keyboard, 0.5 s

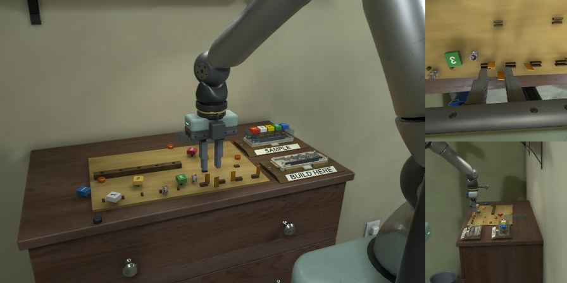R 2 370 760, 0 100 0, 93 0 38, 23. Base. Camera 433, 1 38 92, 100 -2 0

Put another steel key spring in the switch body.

> a92 s45
